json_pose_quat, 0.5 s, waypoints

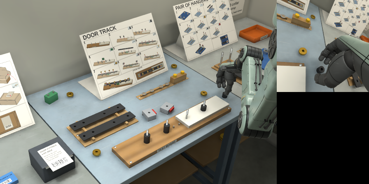R 609 -344 913, -1 1 -100, 94 -33 -1, 40, tips 19 26 148, 31 86 150, 8 85 149, -13 48 80. Base. Camera -361 664 1812, 71 -41 -57, -48 -88 4
{"arm": {"position": [0.609, -0.344, 0.913], "rotation": [0.009, -0.816, -0.578, 0.000], "gripper": 0.040, "thumb": [0.019, 0.026, 0.148], "index": [0.031, 0.086, 0.150], "middle": [0.008, 0.085, 0.149], "ring": [-0.013, 0.048, 0.080]}, "base": [0.000, 0.000, 0.000]}

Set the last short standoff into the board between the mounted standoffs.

{"arm": {"position": [0.617, -0.367, 0.900], "rotation": [0.003, -0.821, -0.571, 0.001], "thumb": [0.020, 0.026, 0.148], "index": [0.031, 0.085, 0.150], "middle": [0.009, 0.086, 0.149]}}
